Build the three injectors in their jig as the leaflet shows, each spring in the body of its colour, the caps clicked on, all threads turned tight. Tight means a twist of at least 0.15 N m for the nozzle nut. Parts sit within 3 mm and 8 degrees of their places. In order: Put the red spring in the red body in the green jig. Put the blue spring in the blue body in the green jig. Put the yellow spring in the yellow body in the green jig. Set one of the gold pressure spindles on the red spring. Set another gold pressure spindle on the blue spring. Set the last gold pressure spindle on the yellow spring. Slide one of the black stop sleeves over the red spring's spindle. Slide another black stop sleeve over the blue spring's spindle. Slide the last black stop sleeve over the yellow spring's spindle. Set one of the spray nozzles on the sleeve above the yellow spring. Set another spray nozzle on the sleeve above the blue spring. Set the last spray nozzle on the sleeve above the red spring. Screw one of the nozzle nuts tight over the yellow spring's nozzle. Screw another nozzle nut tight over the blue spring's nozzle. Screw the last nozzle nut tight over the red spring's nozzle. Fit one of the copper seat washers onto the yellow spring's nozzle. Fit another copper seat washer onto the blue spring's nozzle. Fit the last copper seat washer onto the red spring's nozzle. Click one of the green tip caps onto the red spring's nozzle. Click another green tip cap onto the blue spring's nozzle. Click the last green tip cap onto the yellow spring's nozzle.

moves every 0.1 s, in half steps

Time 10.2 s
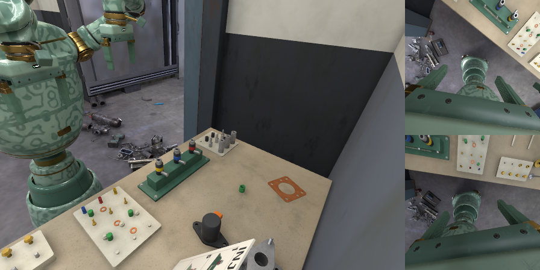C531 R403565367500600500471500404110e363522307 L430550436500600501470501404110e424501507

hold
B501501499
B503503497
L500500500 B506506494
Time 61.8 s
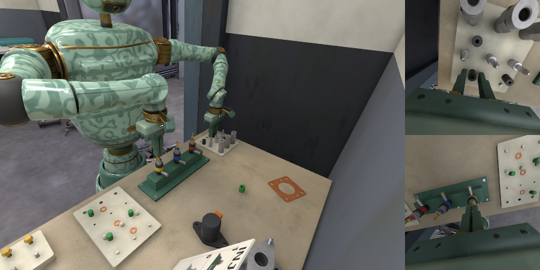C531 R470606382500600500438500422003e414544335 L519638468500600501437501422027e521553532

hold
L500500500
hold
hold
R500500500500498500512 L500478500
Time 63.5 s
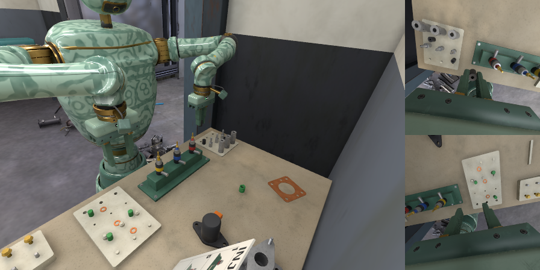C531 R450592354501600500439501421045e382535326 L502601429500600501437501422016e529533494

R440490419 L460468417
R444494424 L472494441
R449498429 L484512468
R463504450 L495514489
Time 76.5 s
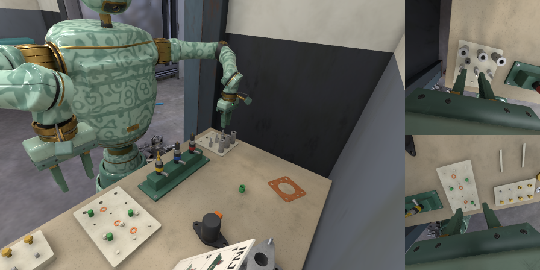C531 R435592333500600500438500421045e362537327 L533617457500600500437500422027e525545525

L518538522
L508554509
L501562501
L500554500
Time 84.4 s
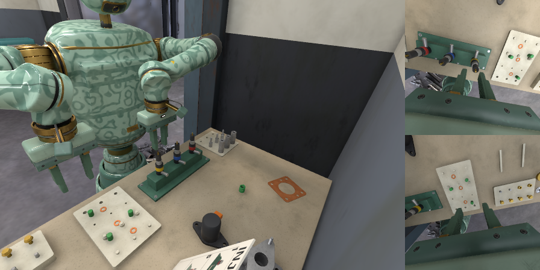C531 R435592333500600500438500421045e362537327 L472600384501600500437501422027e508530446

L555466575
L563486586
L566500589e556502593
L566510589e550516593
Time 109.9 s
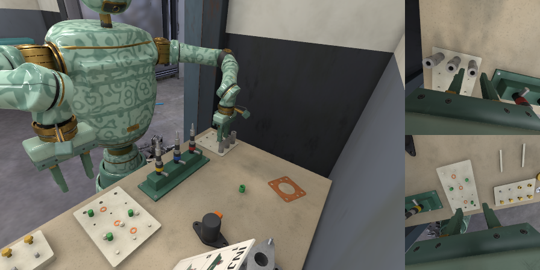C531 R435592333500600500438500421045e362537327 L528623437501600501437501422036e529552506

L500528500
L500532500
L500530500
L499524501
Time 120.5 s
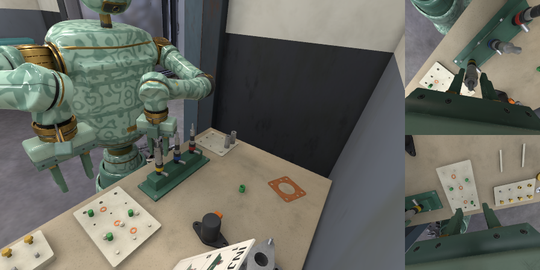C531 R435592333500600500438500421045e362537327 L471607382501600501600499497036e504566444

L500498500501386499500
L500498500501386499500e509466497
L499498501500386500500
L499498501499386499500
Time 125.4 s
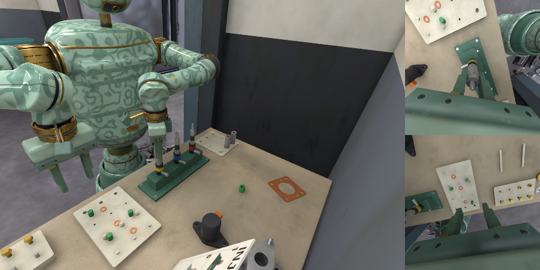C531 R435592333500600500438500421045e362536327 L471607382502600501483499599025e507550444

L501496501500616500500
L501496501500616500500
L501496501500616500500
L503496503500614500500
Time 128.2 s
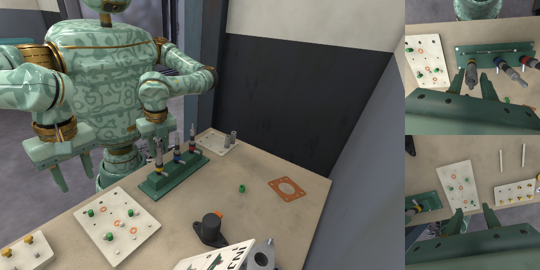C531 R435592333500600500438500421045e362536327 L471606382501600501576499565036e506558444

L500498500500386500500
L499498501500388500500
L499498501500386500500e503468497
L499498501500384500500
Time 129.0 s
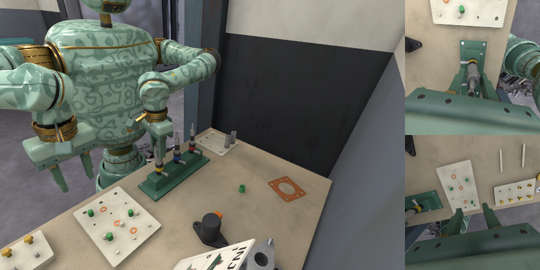C531 R435592333500600500438500421045e362537327 L471606383501600500427501568036e507542443

L500498500500386500500
L499500501500386500500
L499500501500386500500
L499498501500388500500
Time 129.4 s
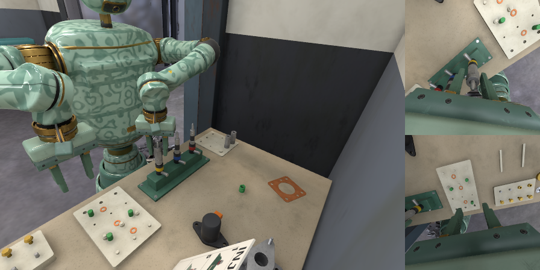C531 R435592333500600500438500421045e362537327 L471607382502600501400502502036e505534442

L499498501500386500500
L499498501500384500500
L499498501500386500500
L500498500500386500500
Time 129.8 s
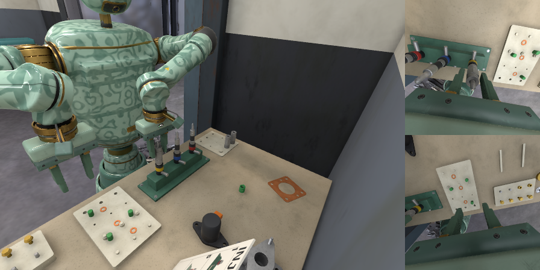C531 R435592333500600500438500421045e362537327 L471606383502600501440502420036e501525441

L499500501500386500500
L499500501500386500500
L499498501500394500500
L500498500499432499500
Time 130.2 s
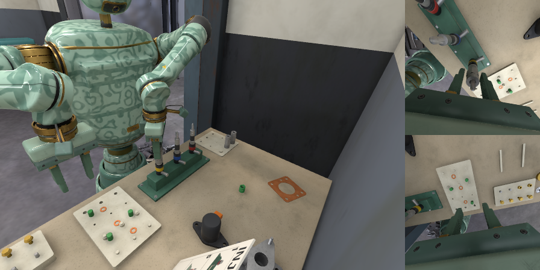C531 R435592333500600500438500421045e362537327 L471607383501600501508501400036e496517440

hold
hold
hold
L499500501500500500484
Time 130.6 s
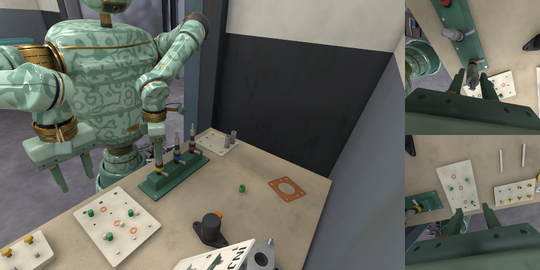C531 R435592333500600500438500421045e362537327 L471606382502600501528500404036e495516440

hold
hold
hold
L500498500500526500500
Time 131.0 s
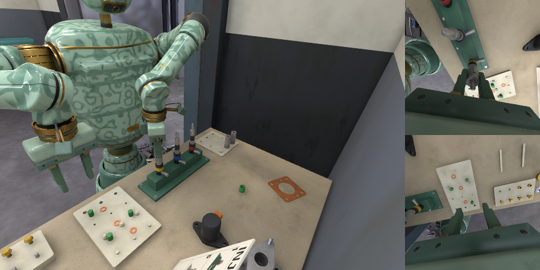C531 R435592333500600500438500421045e362537327 L471606382502600501528500404025e494516439

L500498500501570501500
L501498501500602503500
L501498501500612503500
L501498501501614501500
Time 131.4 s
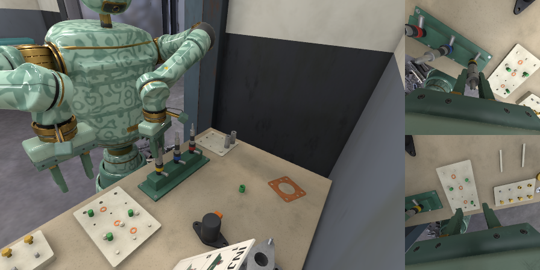C531 R435592333500600500438500421045e362537327 L471607383501600501455501411025e500523441

L500498500500616500500
L500496500500614500500
L501496499500612500500
L501496499500614500500
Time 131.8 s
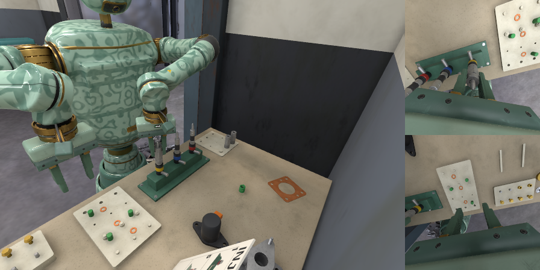C531 R435592333500600500438500421045e362537327 L471607383501600501404501473025e505532442

L501496499500614500500
L501496499500614500500
L501496499500614500500
L500496500500616500500
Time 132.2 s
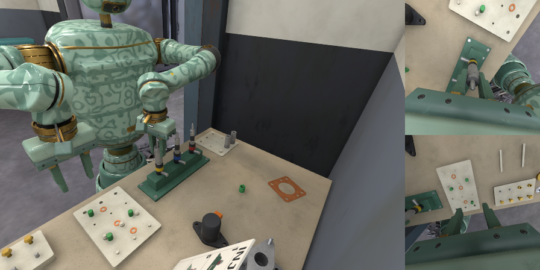C531 R435592333500600500438500421045e362537327 L471607383501600501416501554025e507541443

L500496500500614500500
L500496500501612501500
L501496501501614501500
L501496501501616501500
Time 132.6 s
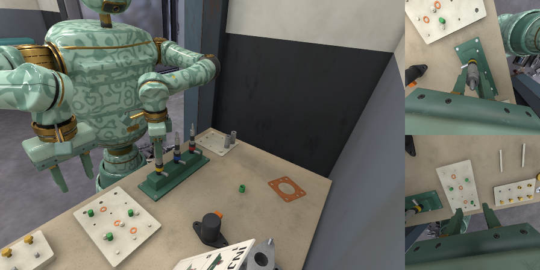C531 R435592333500600500438500421045e362537327 L471607382502600501484499599025e507549443

L501496501501614501500
L501496501501614501500
L501496501501614501500
L501496501501614501500
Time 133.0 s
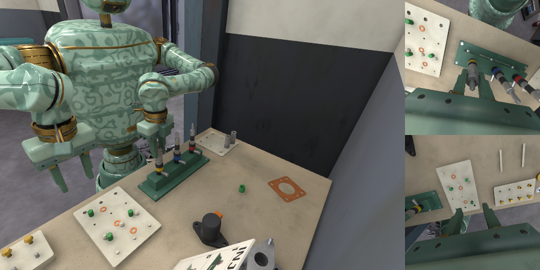C531 R435592333500600500438500421045e362537327 L470607382501600501562498578025e507556444

L503496503500616500500
L503496503500614500500
L503496503500614500500e490538501
L503496503500614500500
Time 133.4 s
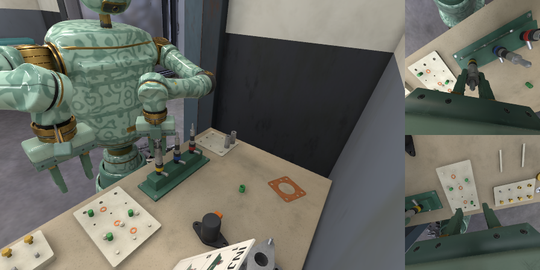C531 R434592333500600500438500421045e362537327 L470607382501600501600498506025e505564444

L504496504500614500500
L504496504499614501500
L504496504501614501500e482536501
L504496504501614501500
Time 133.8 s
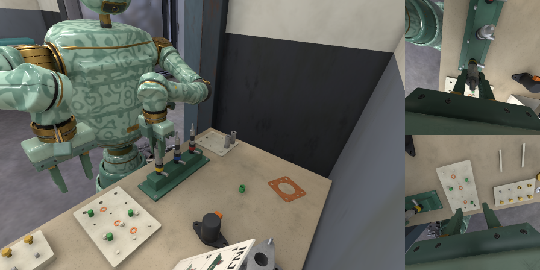C531 R434592333500600500438500421045e362537327 L470607382501600501571499430025e501571444

L506496503501614501500
L506496503501590501511
L506496503500546500500
hold
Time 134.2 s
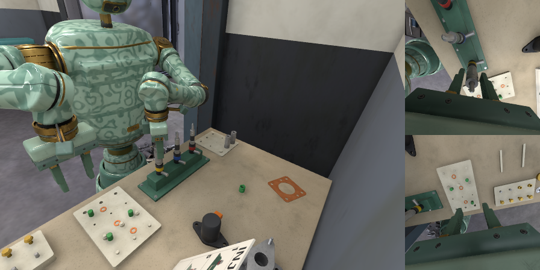C531 R435592333500600500438500421045e362537327 L471606382502600500527500404036e499576444

hold
L496500501501474501500
L499500501500430500500e511484500
L501498501500398500500
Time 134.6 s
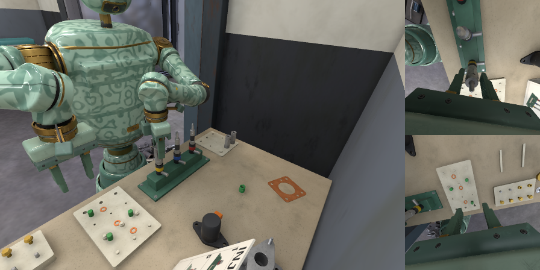C531 R435592333500600500438500421045e362537327 L471607382501600501557500418036e500574444

L499498501500386500500
L499498501500384500500
L497498500500386500500e514468500
L500498500500386500500
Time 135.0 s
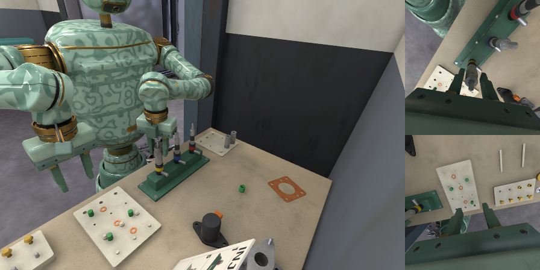C531 R435592333500600500438500421045e362537327 L471606382501600501599499487036e504567444

L500498500500386500500
L500498500500386500500
L499498501501386499500e509466497
L499498501501386499500
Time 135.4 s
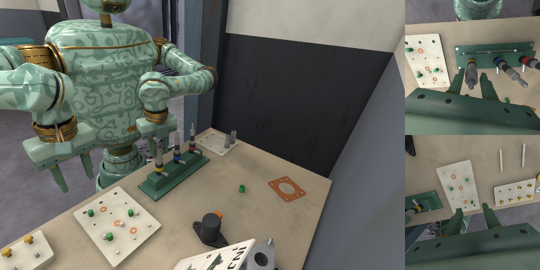C531 R435592333500600500438500421045e362537327 L471607382501600501576498565036e506559444

L499498501500386500500
L499498501499386499500
L499498501500386500500
L497498500500386500500
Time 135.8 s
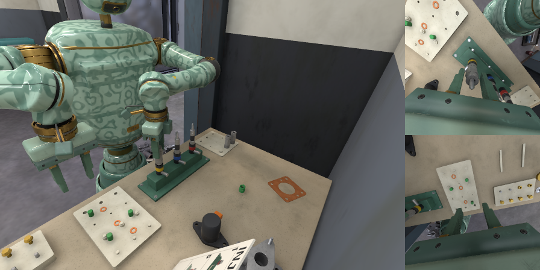C531 R435592333500600500438500421045e362537327 L471606382501600501502499600036e507551444

L500498500500386500500
L500500500500386500500e499468499
L499498501500386500500
L499498501500386500500
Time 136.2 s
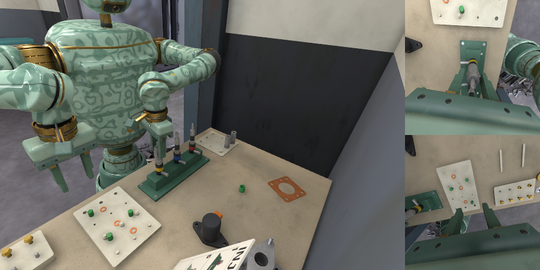C531 R435592333500600500438500421045e362536327 L471606382501600501428501569036e507543443

L499498501500386500500
L499500501500386500500
L499500501500386500500
L497498500500386500500
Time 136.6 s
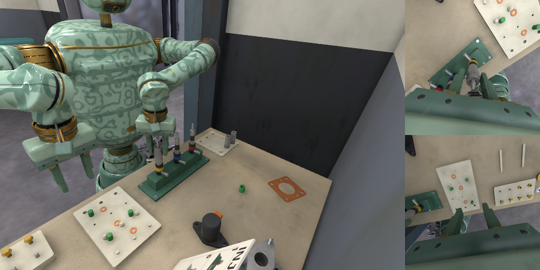C531 R435592333500600500438500421045e362537327 L471607382501600501400501502036e506535442

L499498501500386500500
L500498500500384500500
L499500501500386500500
L499500501500386500500
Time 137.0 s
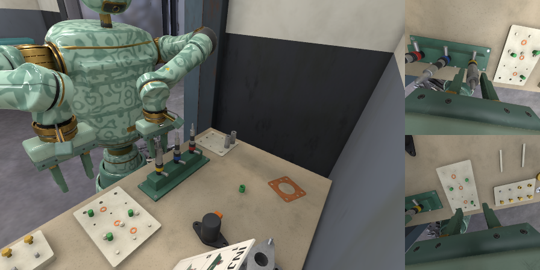C531 R435592333500600500438500421045e362537327 L471607383501600501439502420036e502526441

L499498501500386500500
L500498500500386500500
L500498500500386500500
L499500501499412499500
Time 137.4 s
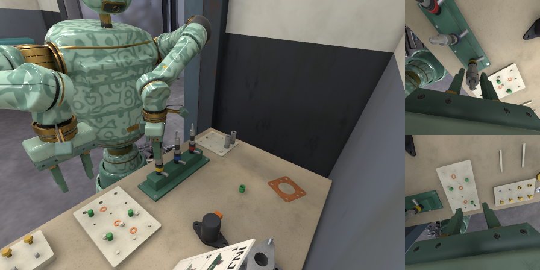C531 R435592333500600500438500421045e362537327 L471606382501600501517501401036e496518440

L499500501499456499500
hold
L500498500
hold
L500498500500500500484
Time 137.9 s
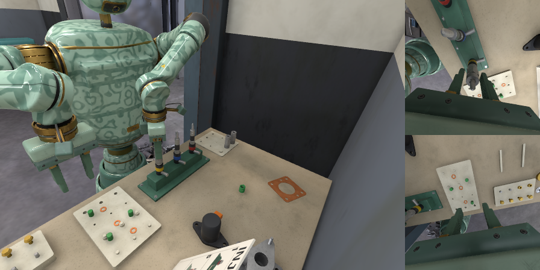C531 R435592333500600500438500421045e362537327 L471606382501600501528500404036e495516440

hold
hold
hold
L500500500500526500500
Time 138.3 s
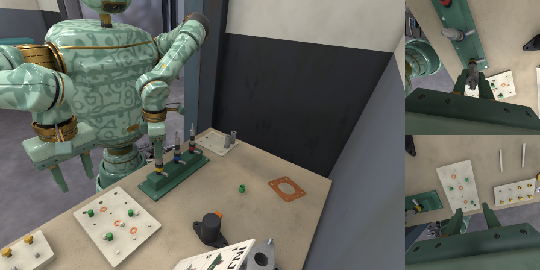C531 R435592333500600500438500421045e362537327 L471606382501600501528500404025e495516440

L500500500500570500500
L500498500500602500500
L500498500501614501500
L500498500501614501500
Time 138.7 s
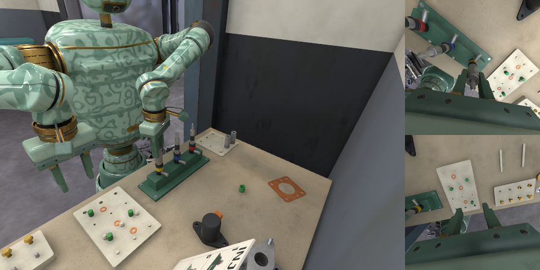C531 R435592333500600500438500421045e362537327 L471606383502600501465501406025e500523441

L500498500501614501500
L500498500501614501500
L500498500501616501500
L500498500500616500500
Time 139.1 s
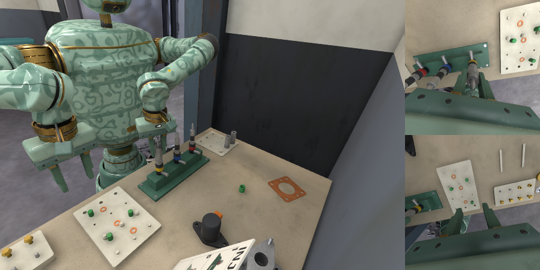C531 R435592333500600500438500421045e362537327 L471607383501600501407502463025e505532442

L501498499500614500500
L501498499500614500500
L500498500500614500500
L500496500500614500500
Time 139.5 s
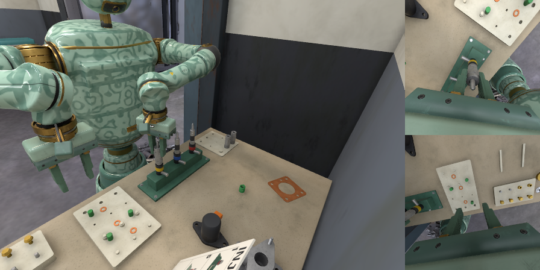C531 R435592333500600500438500421045e362537327 L471607383502600501411501545025e507541443

L500496500500614500500
L501496501501616501500
L501496501500614503500
L501496501500614503500
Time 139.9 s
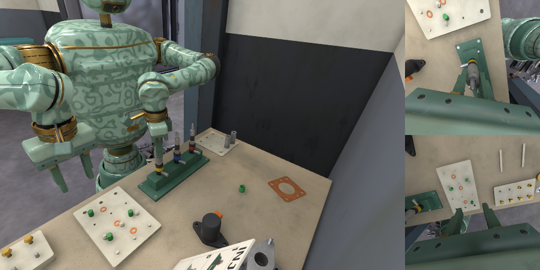C531 R435592333500600500438500421045e362537327 L471607382502600501464500593025e507549443

L501496501500614500500
L501496501500614500500
L501496501500614500500
L501496501500616500500
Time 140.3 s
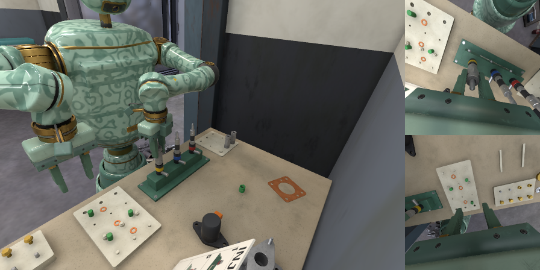C531 R435592333500600500438500421045e362537327 L470607382501600501554499584025e507556444

L503496503500616500500
L503496503500614500500
L503496503500614500500e489538500
L503496503500614500500
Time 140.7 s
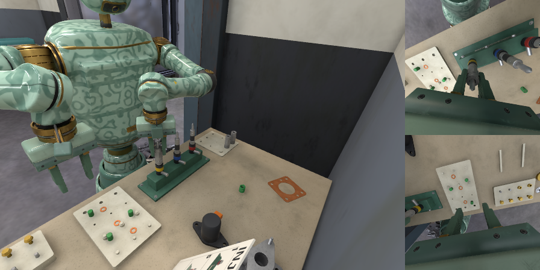C531 R434592333500600500438500421045e362537327 L470607382501600501599498517025e505564444

L504496504501614501500
L504496504501614501500
L504496504500616500500e482536501
L506496503499606501500
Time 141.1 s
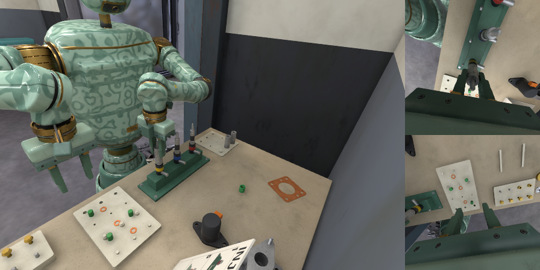C531 R434592333500600500438500421045e362536327 L470607382502600501578499438025e501571444

L506498503500592503500
L506498503501574501500
L506498503501560499500
L506498503500540500500
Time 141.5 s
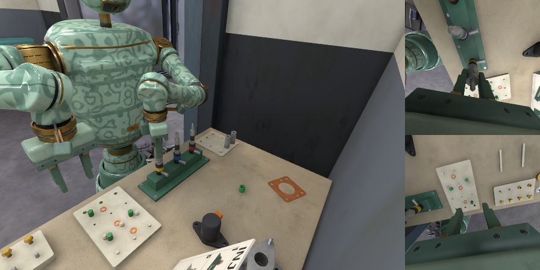C531 R434592333500600500438500421045e362536327 L470607382501600501533500406025e498576444

L506498503500520500500
hold
hold
L501500501500500500500
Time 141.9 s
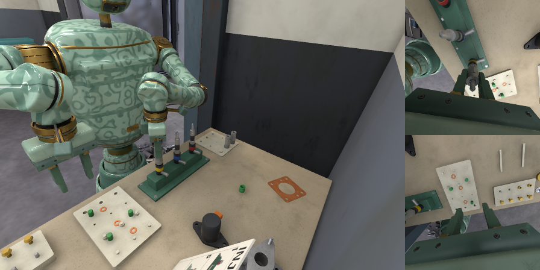C531 R434592333500600500438500421045e362536327 L470607382500600500525500403025e498577444

hold
hold
hold
L500500500
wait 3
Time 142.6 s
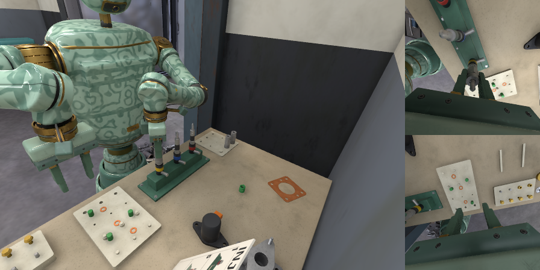C531 R435592333500600500438500421045e362536327 L470607382500600500525500403025e498577444

L501500501500500500511
hold
hold
hold
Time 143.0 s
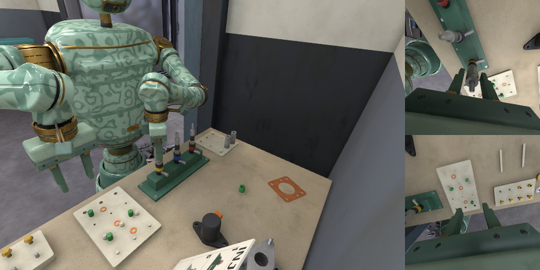C531 R435592333500600500438500421045e362536327 L471607382500600500525500403036e498577444

L496498501
L499486501501472499500
L501466501501428499500
L503442503501398499500
